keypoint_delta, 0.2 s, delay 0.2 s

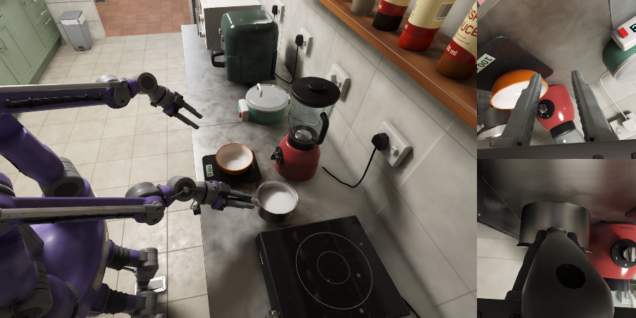R 41 714 454, 83 54 16, -19 0 98, 25. L -155 641 772, 64 76 11, 21 -32 92, 38. Camera 1658, 1 74 67, 100 -1 0

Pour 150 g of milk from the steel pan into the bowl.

R487446501498495527507496478 L499500500
